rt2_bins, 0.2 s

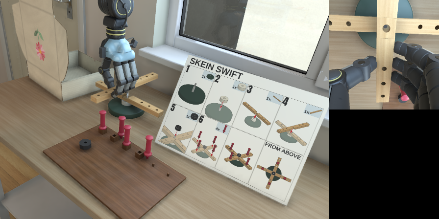R 677 212 113, 1 -4 -100, 33 -94 4, 22, tips 0 -23 174, 30 22 178, 0 22 178, -30 22 177. Camera 295 -597 560, 52 69 -50, 83 -54 11

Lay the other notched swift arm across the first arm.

0 128 128 126 128 128 128 243 128 128 128 128 128 128 128 128 128 128 128 128
